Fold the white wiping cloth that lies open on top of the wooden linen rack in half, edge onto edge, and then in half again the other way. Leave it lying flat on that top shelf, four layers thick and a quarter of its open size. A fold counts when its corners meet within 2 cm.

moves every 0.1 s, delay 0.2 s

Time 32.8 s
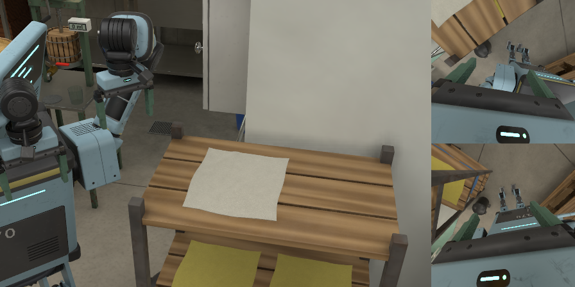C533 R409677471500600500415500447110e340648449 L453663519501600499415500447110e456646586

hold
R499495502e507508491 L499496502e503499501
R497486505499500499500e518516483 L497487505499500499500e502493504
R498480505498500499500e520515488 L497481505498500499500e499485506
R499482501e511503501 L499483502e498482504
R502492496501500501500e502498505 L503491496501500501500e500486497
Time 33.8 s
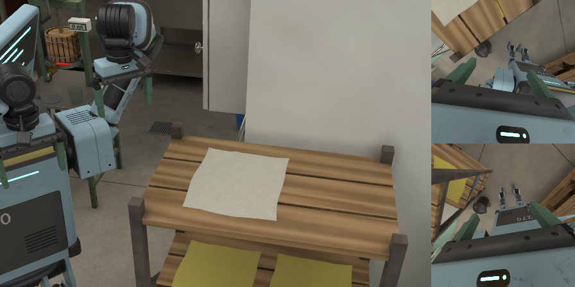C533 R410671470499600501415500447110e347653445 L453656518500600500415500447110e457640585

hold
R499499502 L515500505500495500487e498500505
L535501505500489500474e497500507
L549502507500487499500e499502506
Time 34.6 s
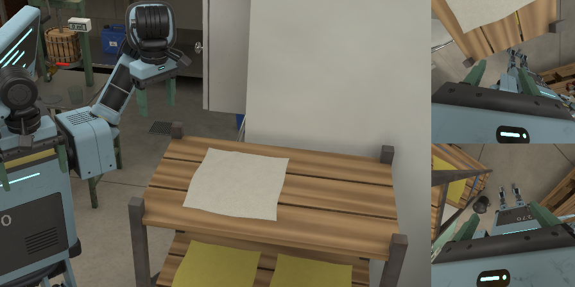C533 R409670471500600501415500447110e347652446 L477657523501600499429500430070e458641588

L558512509499487497487
L556515509499487497500
L554519510499487497487
L551525509498487496500
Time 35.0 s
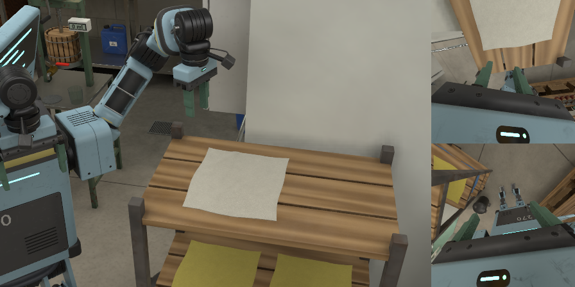C533 R410670471500600501415500447110e347652446 L504663528505600498446501416038e465645586

L549531508498487495500
L543538506498487495500
L535543505498487495500e512516511
L523539504497487495500
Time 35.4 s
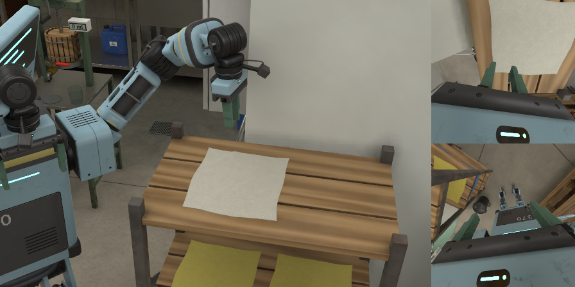C533 R409670471500600501415500447110e347652446 L522675531511599497461502408031e472652587

L513530502497488495500
L505517501498493497500
L501506500
hold
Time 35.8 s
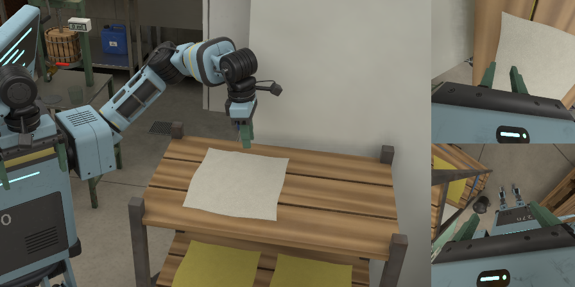C533 R409670471500600501415500447110e347652446 L529688532517598496476500403031e474657592

hold
hold
L500499500e493491497
Le487483495
Le484481494
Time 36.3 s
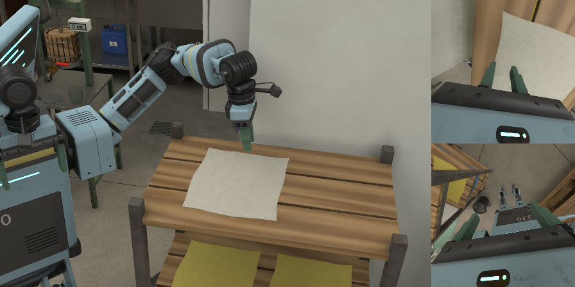C533 R409670471500600501415500447110e347652446 L529688532517598495476500403031e473656592

Le484481493
Le485482490
Le488487493
hold
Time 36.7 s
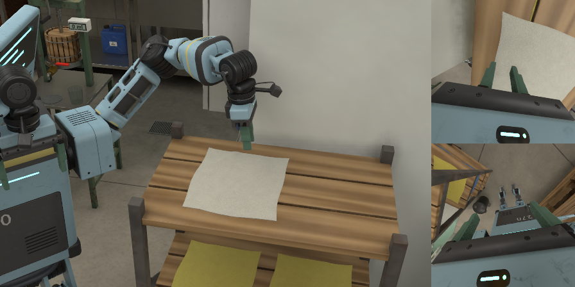C533 R409670471500600501415500447110e347652446 L529688532517598496476500403031e467648589

hold
hold
hold
L500502500500500499500
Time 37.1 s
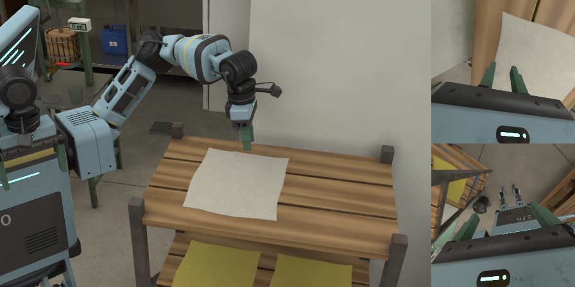C533 R409670471500600501415500447110e347652446 L529688532517598496476500403031e465646588

L502514499499500495500e504509513
L505526498498500492500e509519523
L504526499498500494500e511520520
L502517500e508514511
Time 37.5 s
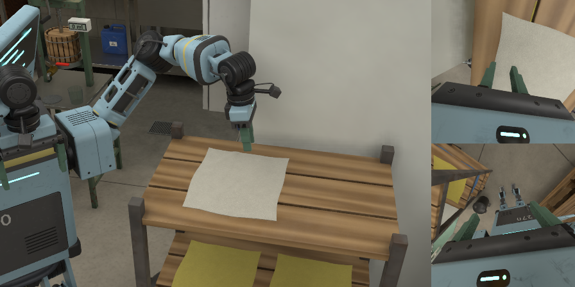C533 R409670471500600501415500447110e347652446 L529692531522597495476500403031e467650593

L500508499e504507505
hold
L500504499500500500497
L501504500500500501496
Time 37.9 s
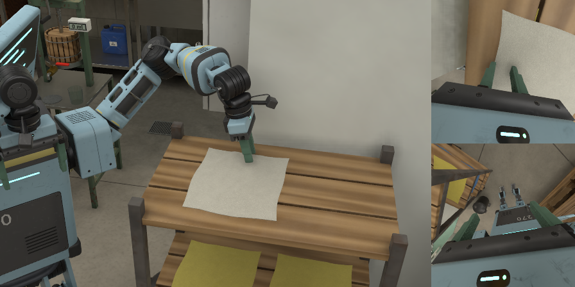C533 R409670471500600501415500447110e347652446 L530697531526596493476500403031e469654596

L501504501500500501500
hold
hold
L501503500500500501491
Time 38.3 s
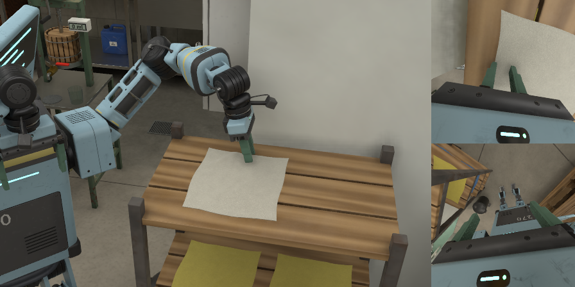C533 R409670471500600501415500447110e347652446 L530697531526596493476500403028e469654596

L500502499500500501490
L500502497500500500490
L500502497500500500491
L500502497500500500495
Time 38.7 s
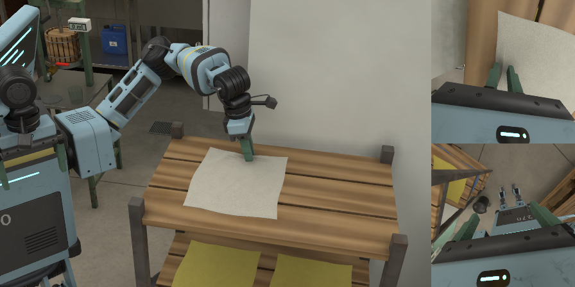C533 R409670471500600501415500447110e347652446 L530697531526596493476500403009e469654595

L500502497
hold
L500501499
L499493498504500499500
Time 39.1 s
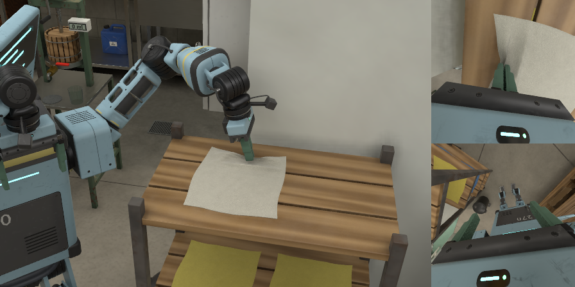C533 R409670471500600501415500447110e347652446 L530697530526596493476500403002e470653595

L499484495508500498500e498490484
L497478488512500495500e501489475
L495478481516500493500e503489466
L493482472518501492500e505490457
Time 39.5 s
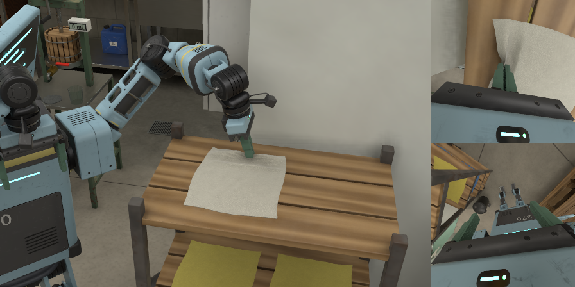C533 R409670471500600501415500447110e347652446 L529692527530595503476511403002e469650588

L492487468517501493500e507494455
L495493478510500496500e505498471
L498497492
L500500501
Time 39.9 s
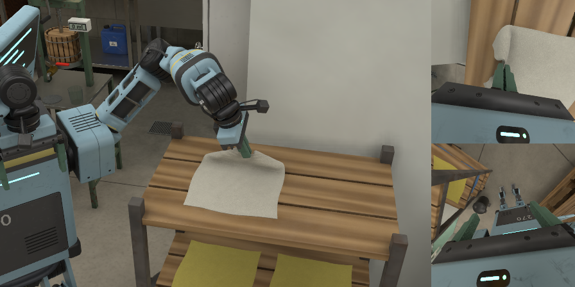C533 R409670470500600501415500447110e347652446 L526686516538589524478534409002e471647572

hold
hold
hold
L500501499
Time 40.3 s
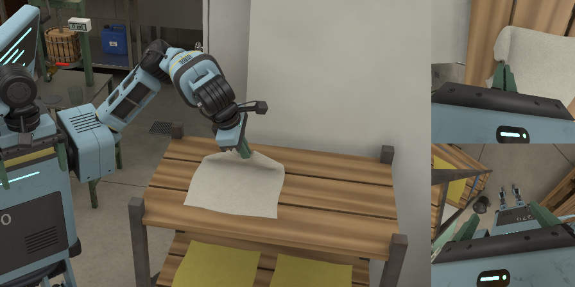C533 R409670471500600501415500447110e347652446 L526686516538589524478534409002e472647572

hold
hold
hold
hold
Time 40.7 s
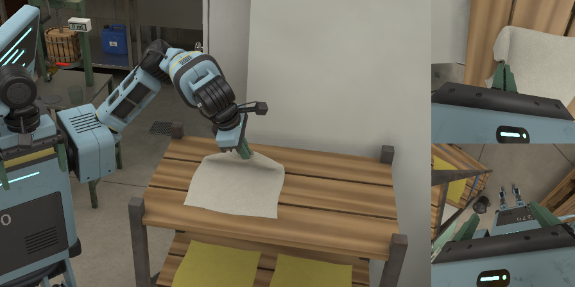C533 R409670471500600501415500447110e347652446 L526686516538589523478534408002e472647572

L497499484503502494500e501500489
L493498468506503489500e503501476
L490499460507503490500e503501465
L490500460506501494500e502503464
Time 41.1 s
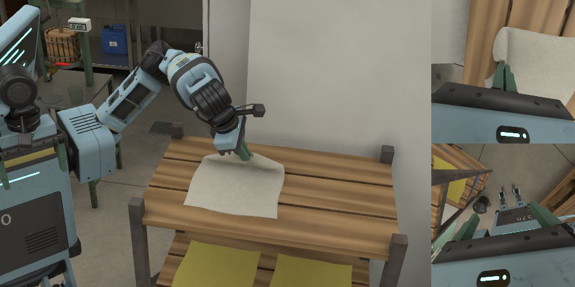C533 R409670471500600501415500447110e347652446 L525686510546585526478539411002e472647567

L491504464e503505463
L493508467501500499500e503507468
L494511472e506510474
L494514476e508512480
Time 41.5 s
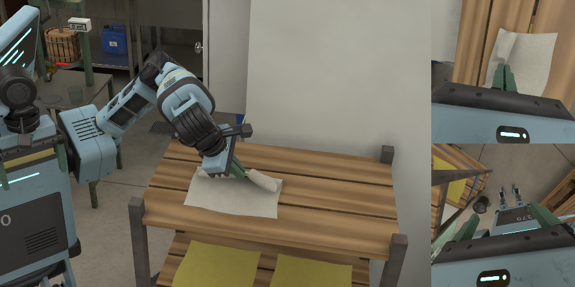C533 R409670471500600501415500447110e347652446 L521687494551581530480545413002e473649552

L497510486e506509489
L499505495
hold
hold
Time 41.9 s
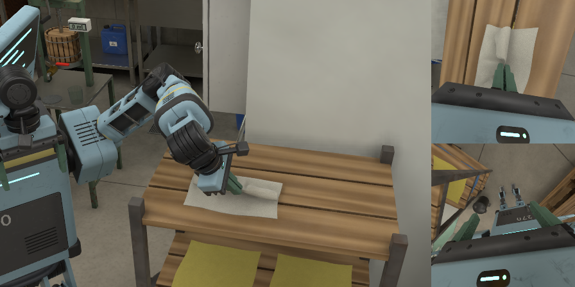C533 R409670470500600501415500447110e347653445 L519691487551581530480545413002e476653546

hold
hold
hold
L499502494e503504495
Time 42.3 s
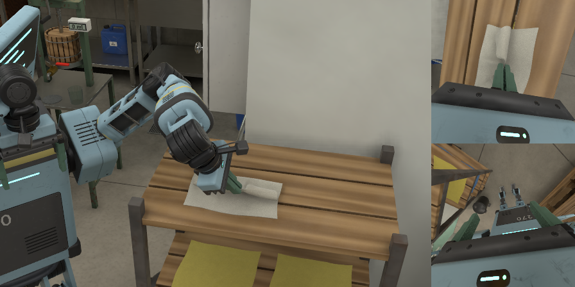C533 R409670471500600501415500447110e347652446 L519691487551581530480545413002e476653546

Re499500500 L497503489500500500528e505509489
L498503490e504508491
hold
R500501500500500500500
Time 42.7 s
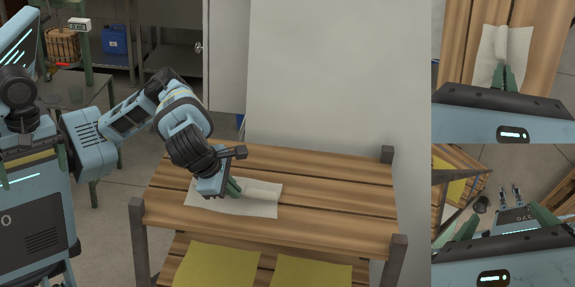C533 R409670471500600501415500447110e347652446 L519692484551581530480545413025e477655543

L500500501499498500503
L500496502492489500500
R500500499 L500492503485479499500
L500491504485478499500
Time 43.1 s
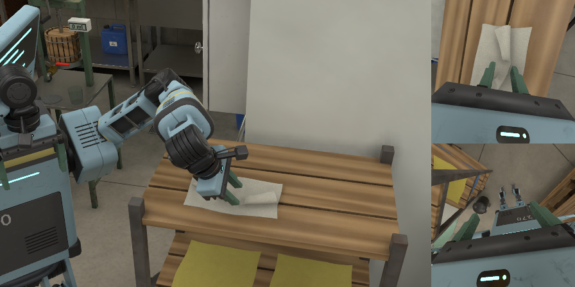C533 R409670471500600501415500447110e347652446 L519691484549582530486541410033e477655543

R500500500 L501493504488483500504
L501494504490485501500
L501494505489485501504
L501493508487479501500
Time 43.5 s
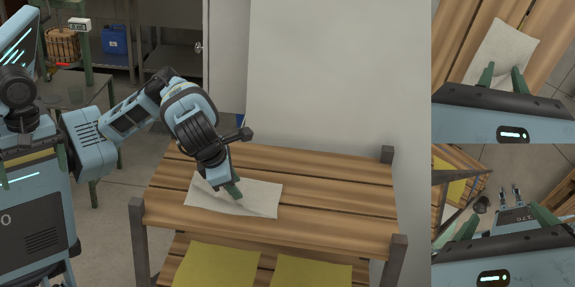C533 R409670471500600501415500447110e347652446 L519688486541588526512523403037e477655545

L502493512485473502503e505503512
L502495514484470503500e507505516
L502499515484470505504
L502502515485470505500
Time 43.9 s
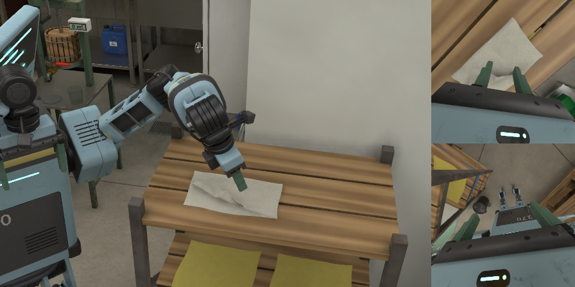C533 R409670471500600501415500447110e347652446 L519685490530594519547503412044e479655550

L501505515487469506500
L500508512488469507500
L499510507489469508500
L498510501490470509500
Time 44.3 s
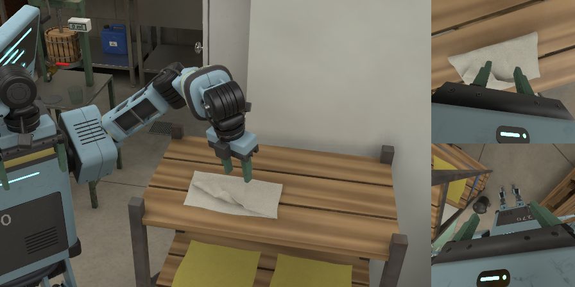C533 R409670471500600501415500447110e347652446 L520687496514599509581494442048e482658558

L498508498492472509500
L499505498495482506500
L499501499
hold
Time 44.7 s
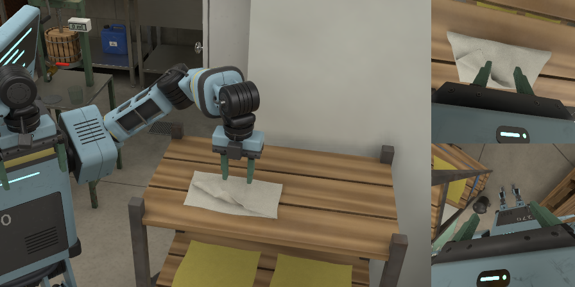C533 R409670471500600501415500447110e347652446 L519691496501600500597499477048e483660560

hold
L500500499500500500500
hold
L503506497
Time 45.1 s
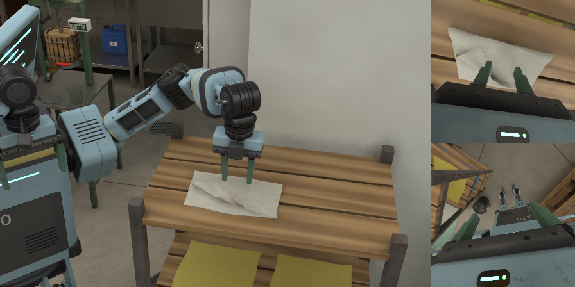C533 R409670471500600501415500447110e347652446 L519690496500600500597499477048e483660561

L507515492e505507494
L508519491e507509493
L505518495
L501510499
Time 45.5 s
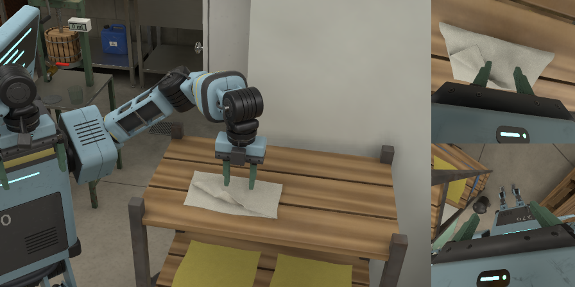C533 R409671471500600501415500447110e347653445 L521696493500600500597500477048e485662558

L499504501
hold
hold
hold
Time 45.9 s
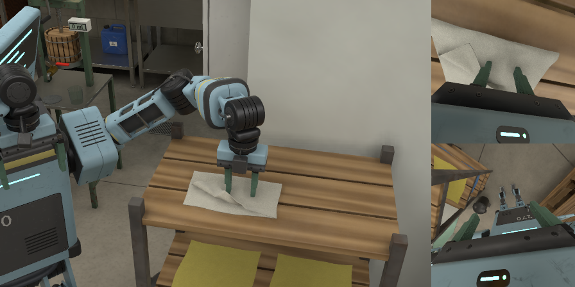C533 R409670471500600500415500447110e347652445 L521698493501600499597499477048e486663559

L501501500
L499499499500500500510
L493499494
L486500488500500500514
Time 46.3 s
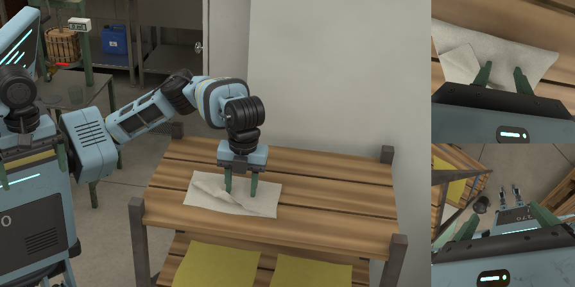C533 R409670471500600501415500447110e347653445 L521698493501600499597499477058e486663559

L482499485
L482498485499500500504
L483496482495500501500
L483494479491500503500
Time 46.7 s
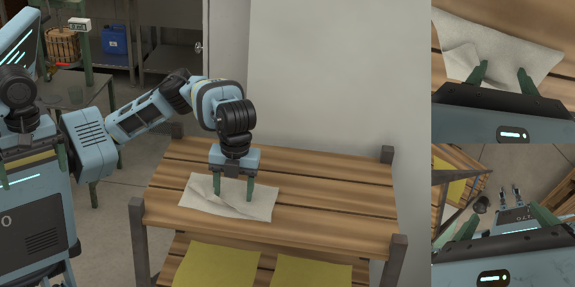C533 R409670471500600501415500447110e347653445 L515697487501600499597499477069e484661557

L484492476488500503500
L485493473487500503500
L487495473487500503500
Re500501500 L489496473488500503500e504506497
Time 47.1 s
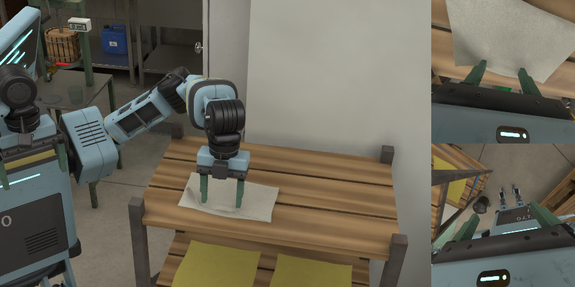C533 R409670471500600500415500447110e347653445 L508694477497599483597499477069e484660557

L491495475493500502500
L492492478498500500492
L492488493505500499500
L492480512509500497484
